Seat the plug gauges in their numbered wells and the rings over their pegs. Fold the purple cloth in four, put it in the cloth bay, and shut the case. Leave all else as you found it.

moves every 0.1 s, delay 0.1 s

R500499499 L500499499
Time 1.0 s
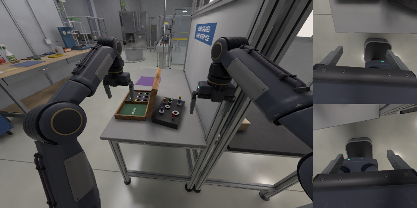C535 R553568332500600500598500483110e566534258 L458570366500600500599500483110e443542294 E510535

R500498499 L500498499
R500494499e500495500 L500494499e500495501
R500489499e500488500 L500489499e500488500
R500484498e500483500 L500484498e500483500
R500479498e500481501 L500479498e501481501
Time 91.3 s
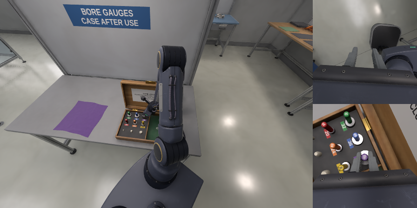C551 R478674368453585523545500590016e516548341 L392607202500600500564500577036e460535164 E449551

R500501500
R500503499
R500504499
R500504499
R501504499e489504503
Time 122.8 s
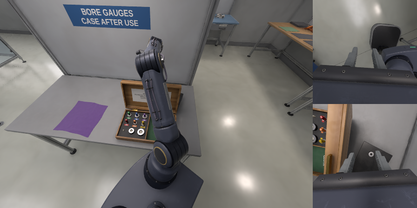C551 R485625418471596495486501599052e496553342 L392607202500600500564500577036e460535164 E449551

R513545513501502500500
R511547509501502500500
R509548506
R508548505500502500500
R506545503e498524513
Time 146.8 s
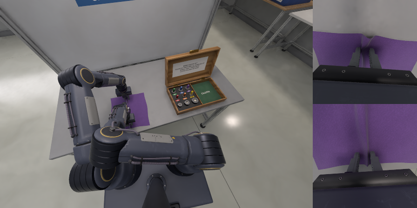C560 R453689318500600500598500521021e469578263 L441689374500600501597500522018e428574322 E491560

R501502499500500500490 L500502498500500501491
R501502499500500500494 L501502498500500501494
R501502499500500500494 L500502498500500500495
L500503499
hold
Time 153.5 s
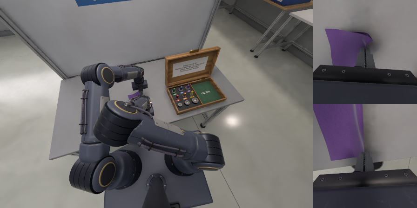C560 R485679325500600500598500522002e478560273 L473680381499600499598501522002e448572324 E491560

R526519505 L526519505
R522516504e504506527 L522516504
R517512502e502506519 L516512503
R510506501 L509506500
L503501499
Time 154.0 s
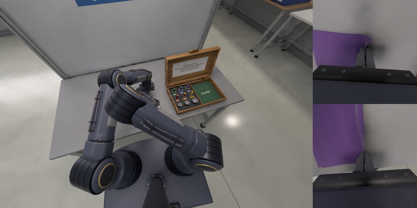C560 R497689327500600500598500522002e481563289 L484689383499600499597501522002e457583327 E491560

R500500499
hold
R500500499500500500520 L500500499500500500520
R500499499
hold
hold
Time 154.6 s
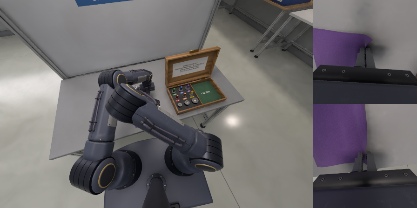C560 R497689327500600500598500522022e481563289 L484689383499600500597501522005e457583327 E491560

hold
hold
R500498499 L500498500
R500490500 L500489500500501499500
R500479500 L500477499
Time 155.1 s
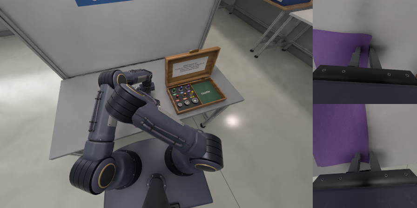C560 R497688327500600500598500522022e481563289 L484689383499600499598501522022e457583327 E491560

R502469500500498500500 L497467497501502499500
R503465501500494500518e508480480 L494463496501505500518
R505473504501490500500 L488472493500510500500
R507486506500486500500 L484486490499514500500
R508494508500484500500 L482494490500516500500e479491496
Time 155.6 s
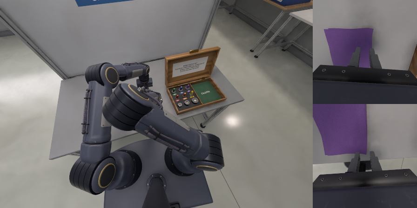C560 R499673329500600500593500536039e486553282 L479673381500600500600500507026e450570323 E491560

R507497509500484499500 L482496489500516500500
R505497509500484499500 L483497487500516500500
R504497509500484500500 L485497486500516500500
R505498509500484500500 L485498486500516500500
R503498509500484500500e505499509 L486498486500516500500
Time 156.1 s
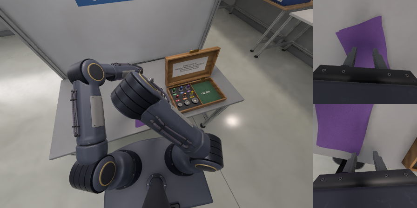C560 R502672335500600500578500563040e491550288 L470672374501600500597499476040e440565319 E491560

R502497510501484500500e504500508 L487497486500516500500
R501497510501484500500e505499509 L488497486500516500500
R500497510500484500500e506500510 L489497485500515501500
R500497511500485500500e505500510 L491498485500515501500
R499497511500484500500e505501510 L491497485500516500500
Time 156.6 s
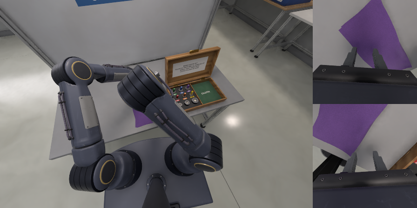C560 R502670341500600500555500583040e494550293 L463671367500600500585500448040e432561315 E491560

R497498511500484500500e504501509 L492497485500516500500
R496498511500484500500e504502508 L492497484499516500500
R496497510500485500500e504501507 L494497485499516500500
R495497510501484500500e503501507 L495498485500516500500
R494497510501484500500e503501508 L496498486500516500500
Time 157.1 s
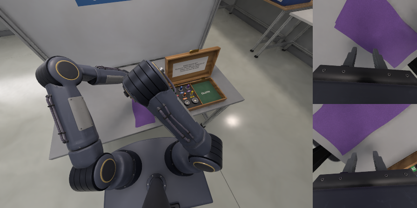C560 R500669347500600500527500596040e496550297 L459669359500600500565500424040e426558311 E491560

R494498510500484500500e503502508 L496497486500516500500
R493498510500484500500e502503507 L496497486500516500500
R492497509500484500500e501503506 L498497487500516500500
R491497508500485500500e501503506 L499498487500515500500
R490498508500485500500e502503506 L500498488500515500500
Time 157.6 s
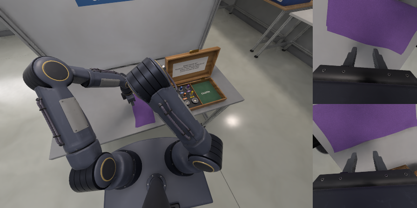C560 R495668353500600500496500600040e497551300 L457669352501600500539500408040e422555308 E491560

R491498507500486500500e501503505 L500497490500514500500
R494497505500489501500e501502504 L500497492500511500500
R495498502500492501500e501501503 L500498494500508500500
L501499496
R500499500
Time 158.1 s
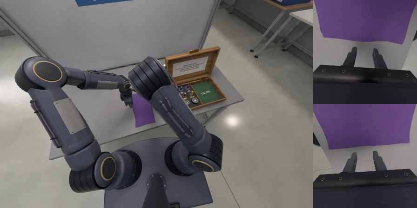C560 R492667355500600500478500598040e498552302 L457668348501600500521500402040e420554306 E491560

hold
hold
R500509500 L503508501501500498500
R499519501 L505518504502500496500
R499527503500501500500 L504526505502501494500
R498531503501502500500 L504530506502501492500
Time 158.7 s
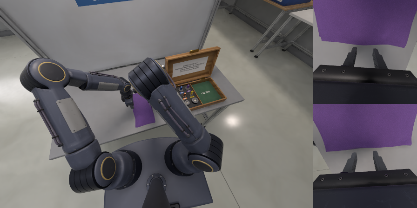C560 R491675356500600500479500598040e496556306 L459675350506600502521500402040e418559309 E491560

R498531502 L503530504501501493500
R499527501e493521512 L502527502501501495500
R500522500 L502522501
R500518499500500500500 L501517500
R501509499 L501509499
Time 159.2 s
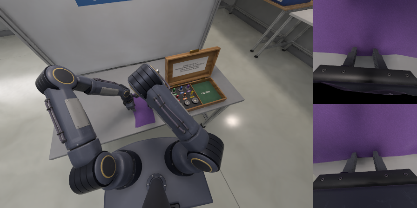C560 R490689357500600500480500598040e493566312 L459689351514599503520500402040e416570315 E491560

hold
R501502500
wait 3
R501501499500500500490 L500502499500500500490
R501501499500500500490 L500502499500500500490
R501502500500500500490 L501502499500500500490
hold
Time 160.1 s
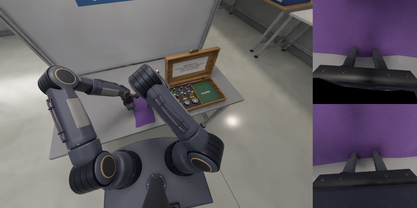C560 R490689358500600500480500598040e493566313 L459689352514599503520500402034e416570315 E491560

L500502499500500500490
L500502499500500500490
R501501499500500500490 L500502498500500500490
R501502499500500500490 L500502498500500500490
R501502499500500500490 L500502499500500500490
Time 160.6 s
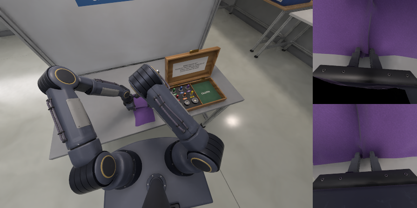C560 R490689358500600500480500598021e493566313 L459689352515599503519500402020e416570315 E491560

R501502499500500500490 L500502499500500500490
R501502498500500500493 L500502499500500500493
R501502498500500500494 L500502498500500501494
hold
hold
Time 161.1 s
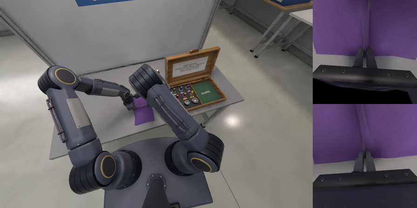C560 R490689358500600500480500598006e493566313 L459689352514599504519501402008e416570315 E491560

hold
hold
R501502499500500500490
hold
hold
L500503499
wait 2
R501499500 L500500498499499500500
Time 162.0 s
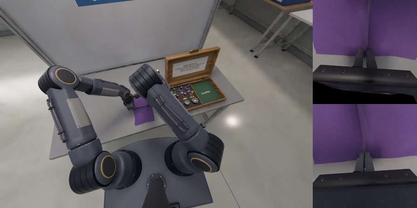C560 R490689358500600501480499598002e493566313 L459689352514599503519501402008e416570316 E491560

R501496500499500499500 L501497498
R501491500 L501492498
R502485499 L500485498500500501500
R502475498 L500475499499500503500
R501465499 L501466499499500504500
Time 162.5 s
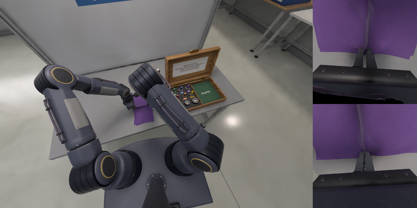C560 R490684357501600500480501598002e494564311 L460684351513599502520500402007e416568314 E491560

R501462499e504479483 L501462499499500504500
R501461500e504480482 L500460499499500505500
R501461499e506481483 L500460500499500505500
R501459499 L500459500499500504500
R501460499 L500460499499500504500
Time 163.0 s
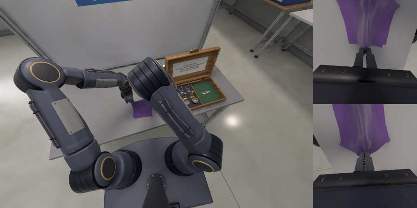C560 R490661357500600500480500598002e498549300 L459661351504600501520500402007e418552304 E491560

R500459500 L500460499499500503500
R500458500e508484484 L501459500499500502500
R501458499e508486484 L500458499
R501457499e510486486 L501457499500500501500
R501459499e510488488 L501459499
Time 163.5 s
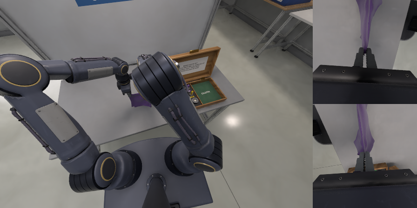C560 R490638358500600500480500598002e504540291 L459638351501600500521500402007e419543294 E491560

R501467500 L501467500
R500479499 L500479499
R500489499 L500488500
R501496499
L501500499
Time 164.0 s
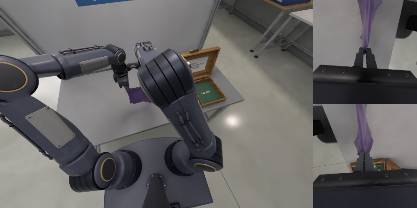C560 R490627358501600500480501598002e507537288 L459627352501600500520500402007e419540290 E491560

hold
hold
hold
hold
L500500499
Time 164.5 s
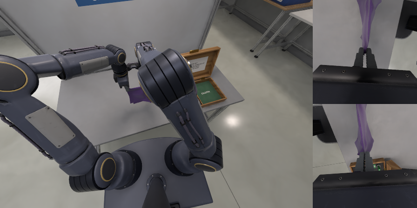C560 R490627358501600500480501598002e507537288 L459628352501600500520500402007e419540290 E491560

hold
hold
hold
hold
hold
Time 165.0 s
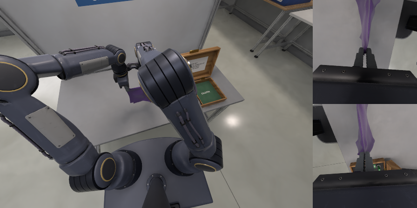C560 R490627358501600500480501598002e507537288 L459628352501600500520500402007e419540290 E491560

hold
B503497494
B509489482
B515479467
L504500502 B521469453
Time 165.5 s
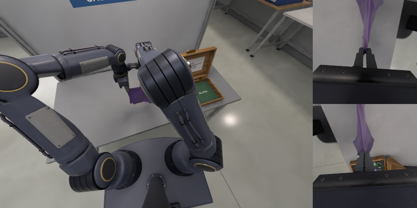C560 R491627358501600500480501598002e508537289 L460628352501600500521500402007e421541291 E491560

B526461441
B529457436
B531453430
B531454430
B529457435
